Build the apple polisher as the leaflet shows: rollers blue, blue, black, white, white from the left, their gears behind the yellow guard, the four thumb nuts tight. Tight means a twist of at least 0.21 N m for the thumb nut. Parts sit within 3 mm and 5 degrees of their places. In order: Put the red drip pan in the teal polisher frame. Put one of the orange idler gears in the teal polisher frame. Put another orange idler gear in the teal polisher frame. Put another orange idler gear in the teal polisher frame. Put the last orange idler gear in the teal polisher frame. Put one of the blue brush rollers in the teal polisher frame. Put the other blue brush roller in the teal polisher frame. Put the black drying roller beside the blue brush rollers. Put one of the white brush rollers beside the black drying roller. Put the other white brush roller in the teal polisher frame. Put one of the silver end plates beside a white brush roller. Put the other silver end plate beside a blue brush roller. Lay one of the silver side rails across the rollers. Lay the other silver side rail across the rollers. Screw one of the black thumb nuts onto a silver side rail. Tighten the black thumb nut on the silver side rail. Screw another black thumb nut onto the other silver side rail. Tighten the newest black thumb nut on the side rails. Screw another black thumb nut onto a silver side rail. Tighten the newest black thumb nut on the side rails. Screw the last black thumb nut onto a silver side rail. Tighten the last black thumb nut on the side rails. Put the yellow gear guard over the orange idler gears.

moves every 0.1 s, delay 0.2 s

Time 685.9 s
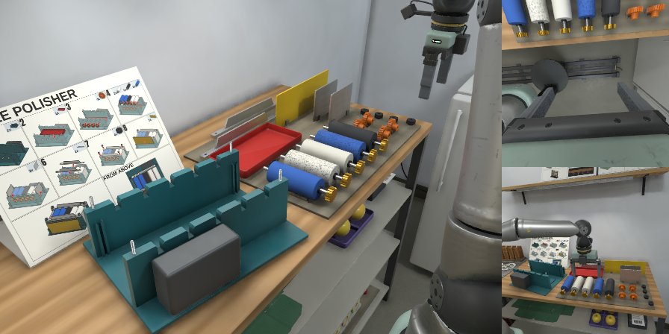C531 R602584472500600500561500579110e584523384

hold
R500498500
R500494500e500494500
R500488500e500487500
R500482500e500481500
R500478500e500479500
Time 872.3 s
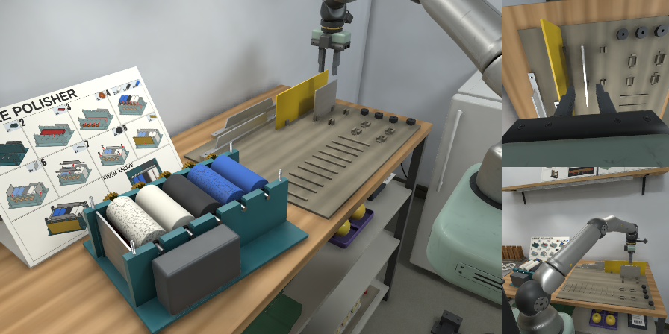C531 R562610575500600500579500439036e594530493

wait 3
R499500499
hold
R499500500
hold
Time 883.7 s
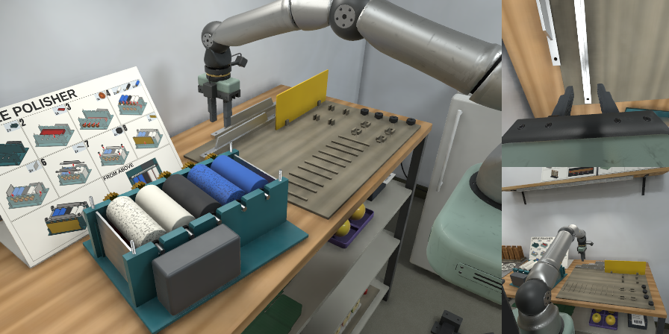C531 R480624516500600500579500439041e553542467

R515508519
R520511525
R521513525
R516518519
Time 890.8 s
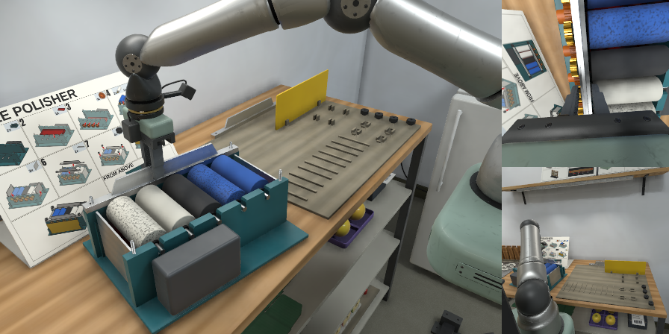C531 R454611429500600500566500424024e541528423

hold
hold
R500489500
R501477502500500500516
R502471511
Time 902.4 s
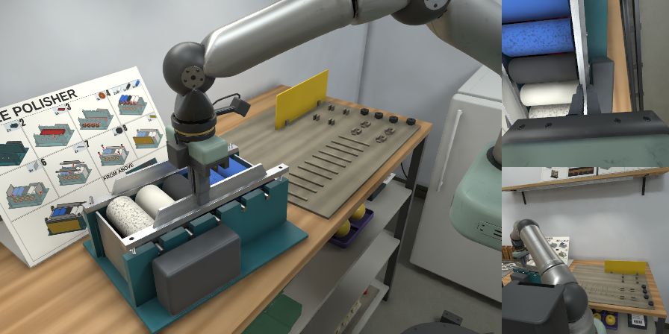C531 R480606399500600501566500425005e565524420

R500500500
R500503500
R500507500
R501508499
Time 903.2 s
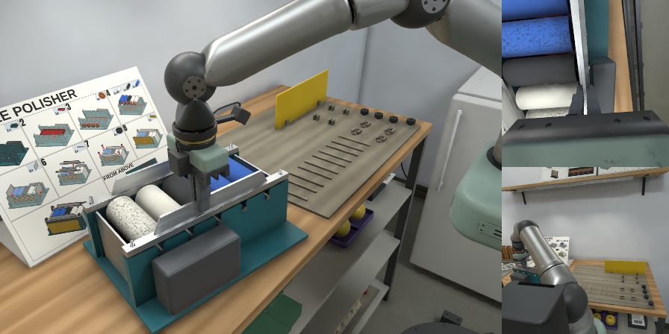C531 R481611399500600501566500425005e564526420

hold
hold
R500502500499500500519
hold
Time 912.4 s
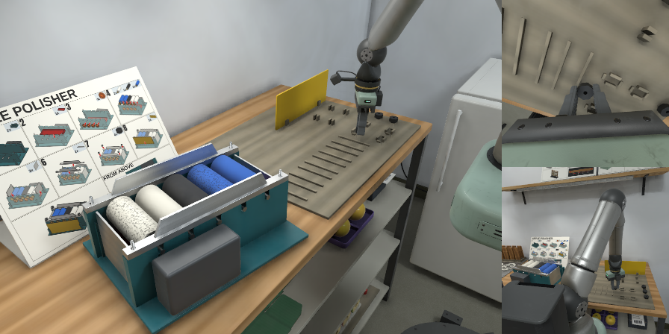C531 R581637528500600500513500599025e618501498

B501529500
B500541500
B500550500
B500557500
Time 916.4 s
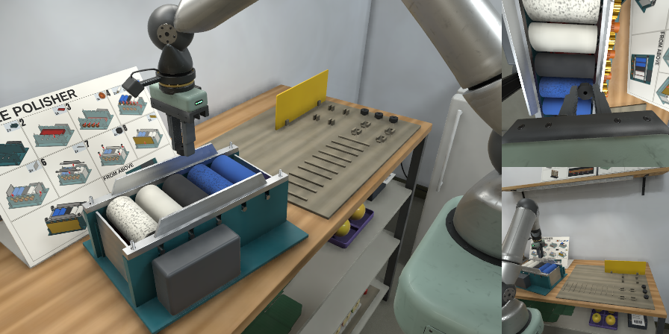C531 R464599428501600500421501561025e547505424

R456497473500485501500
R455500474500486500500
R455503473500488500500
R459509475500490501500
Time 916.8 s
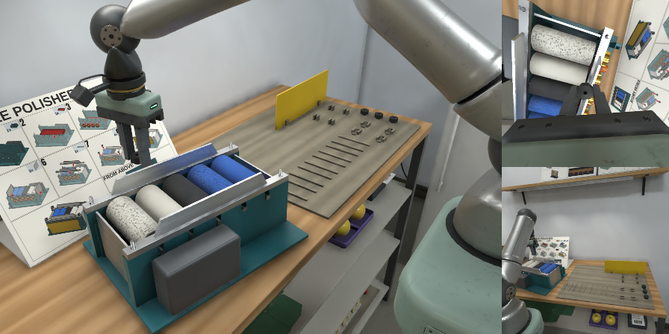C531 R444597416501600500409501542025e532518420

R464515479500492501500
R477520487500495501500
R490521495
R498512500
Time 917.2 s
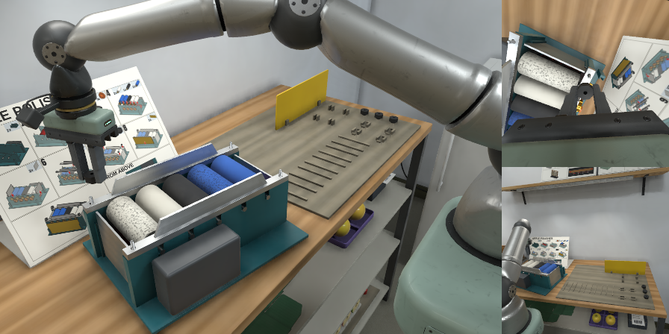C531 R430604407501600500405501530025e519534410

R500505500500500500500
hold
hold
hold
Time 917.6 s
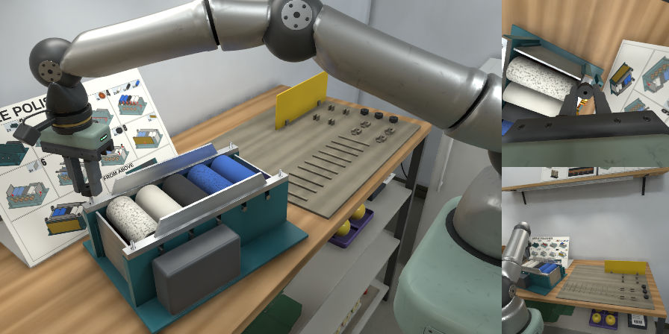C531 R429607407500600500405500530025e518535410

hold
hold
R501500501
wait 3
R499502500
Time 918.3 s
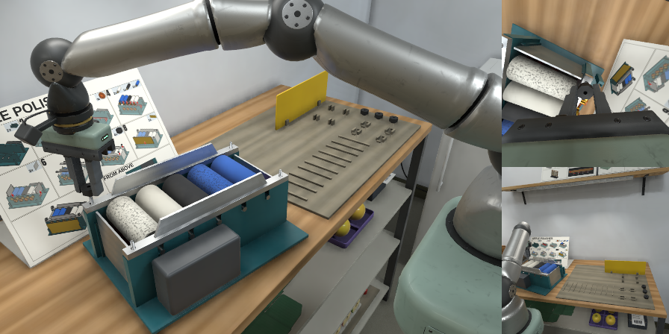C531 R429607407500600500405500530025e519535411

R499505500
R499506500
R499506500
R500506500
R500506500
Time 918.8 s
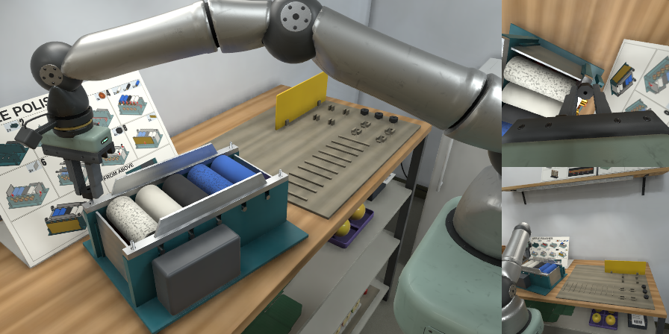C531 R429609407500600500405500530025e518537411

R500504500
hold
hold
hold
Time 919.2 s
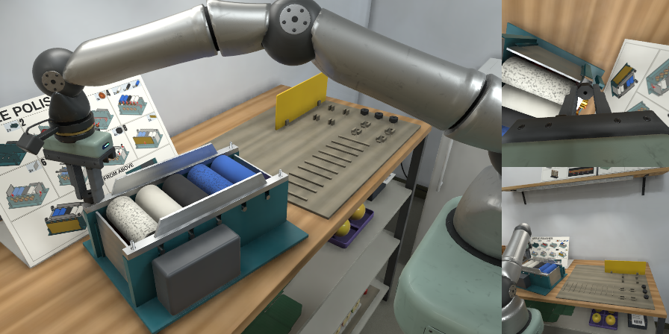C531 R429611407500600500405500530025e518537411

hold
hold
hold
hold
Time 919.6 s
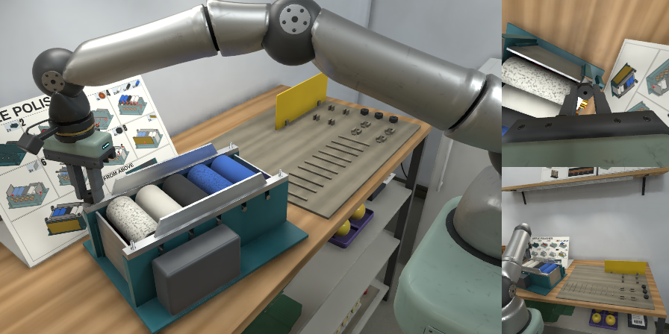C531 R429611407500600500405500530025e518537411

hold
R500501500500523500500
R500501500500546500500
R500501500500554500500
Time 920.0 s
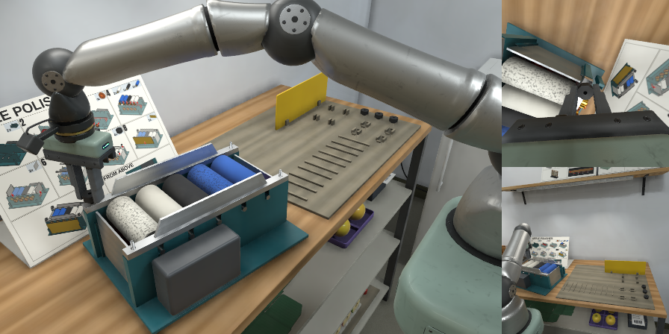C531 R429611407500600500406500534025e518537410

R500501500500555500500
R500501500500555500500
R500501499500555500500e499497495
R500501499500555500500
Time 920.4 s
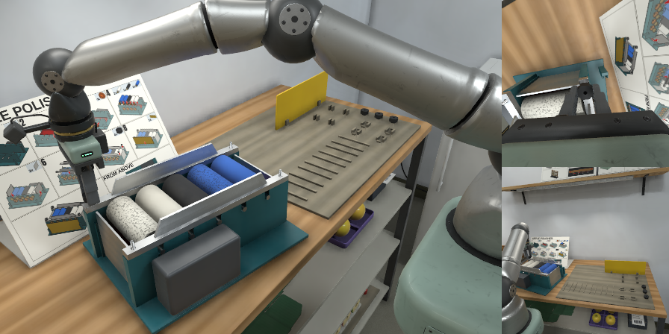C531 R429611407500600500461500592025e518535407

R500501500500555500500
R500501500500555500500
R500501500500555500500
R499501499500555500500
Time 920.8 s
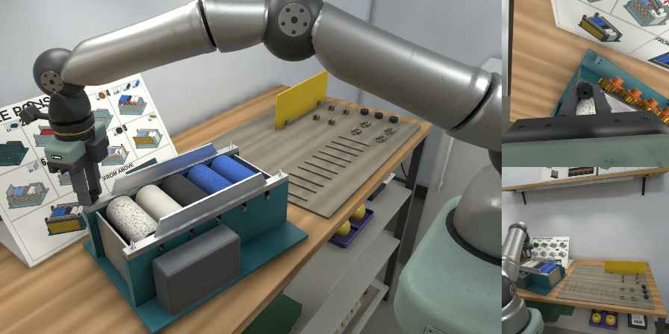C531 R429611407500600500542500591025e518533404

R499501499500555500500
R499501499500555500500
R499501500500554500500
R499501500500555500500
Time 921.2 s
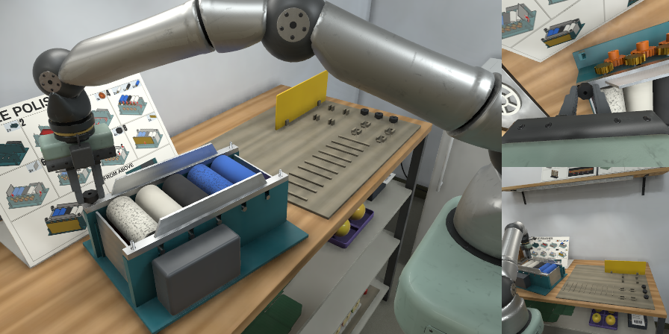C531 R429611407500600500596500529025e517532400

R499501500500555500500e499500495
R499501499500555500500
R499501500500551500500
R499500500500532500500
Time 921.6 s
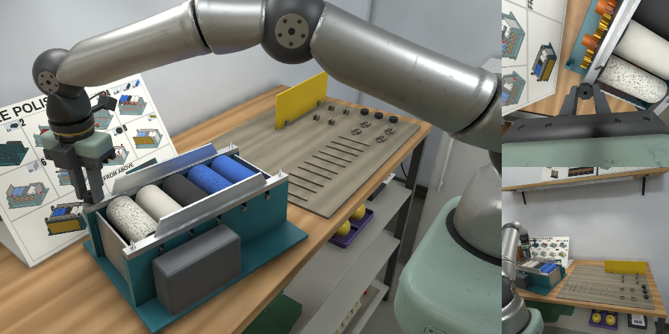C531 R429611407500600500586500449025e516532397

hold
hold
R499500500500500500500
hold
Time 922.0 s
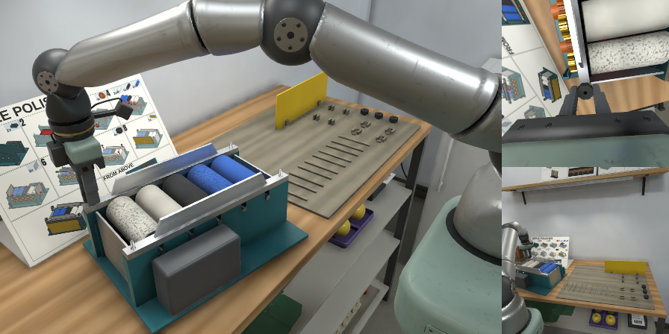C531 R429611407500600500560500420025e516532395

hold
R499500500500499500515
R499500500500499500508
R500500500500496500500
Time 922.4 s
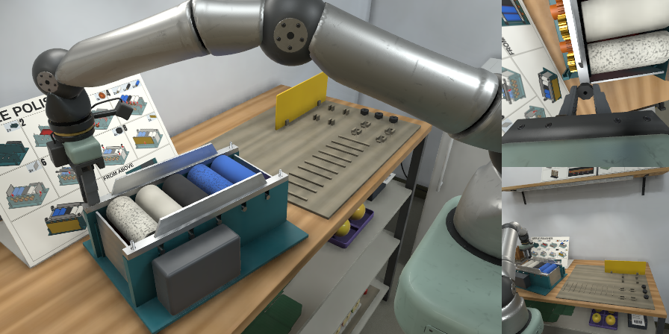C531 R429611407500600500560500420028e516532395

R500500500500477500500
R500500500500456500500
R500500500500446500500
R500500500500445500500
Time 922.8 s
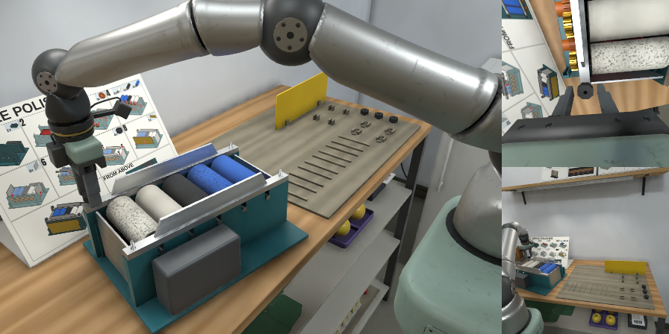C531 R429611407500600500577500437033e516532397

R500500500500445500500
R500500500500445500500
R500499500500445500500
R500500500500445500500
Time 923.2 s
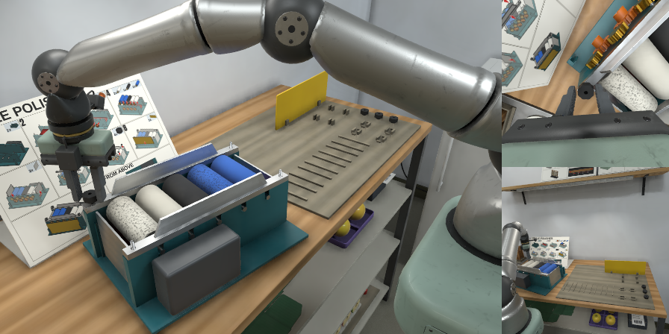C531 R429611407500600500599500515033e517532400

R500500500500445499500
R500500500500446499500e501506510
R500501500500446500500
R501501500500445500500
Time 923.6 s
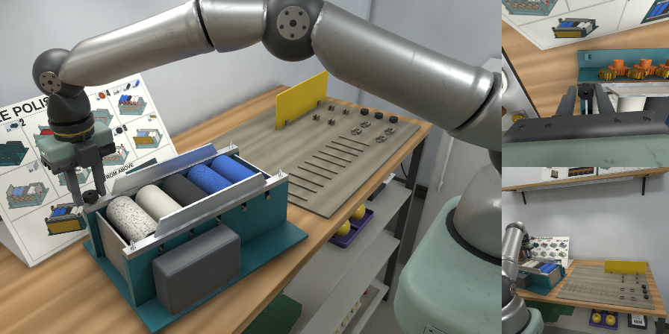C531 R429611407500600500555500584033e517534404

R500500499500445500500
R500500500500445500500
R500500501500445500500
R500500500500445500500
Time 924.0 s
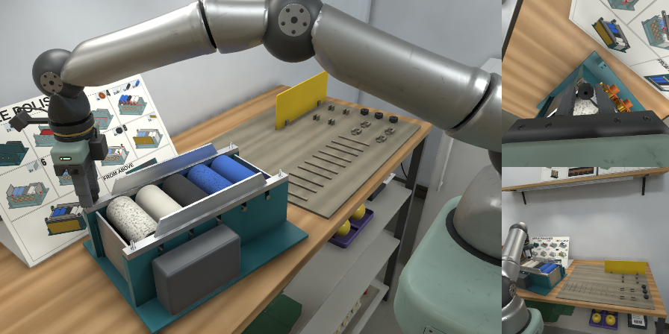C531 R429611407500600500475500597033e518535407

R500500500500446500500
R500500500500446500500
R500500500500445500500
R500500500500445500500e500506508
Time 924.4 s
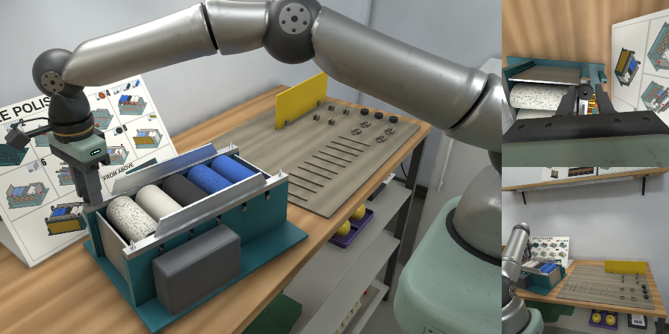C531 R429611407500600500411500547033e518536410

R500500500500445500500
R500500501500445500500
R500500499500445500500
R500500500500445500500
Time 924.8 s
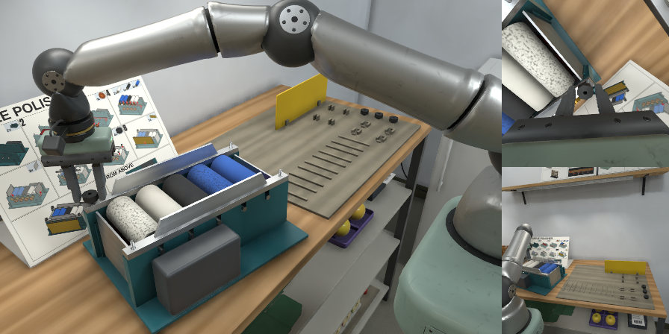C531 R429611407500600500406500465033e518539413

R500500500500445500500
R500500500500449501500
R500500500500468501500
R500500500500489500500e500504503
